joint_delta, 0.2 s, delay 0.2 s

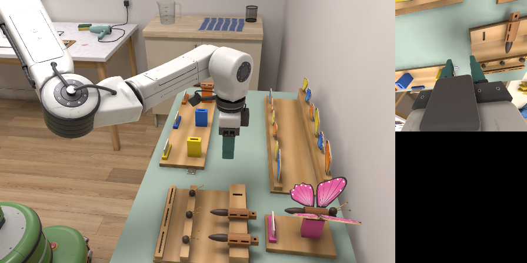R joints 60 55 -94 104 55 -95 48, 818 -86 125, 0 0 -100, -8 -100 0, 41. Torso joints 605. Base. Camera 759 -765 638, -2 83 -56, 100 2 -2

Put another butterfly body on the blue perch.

R545525513396524550357500
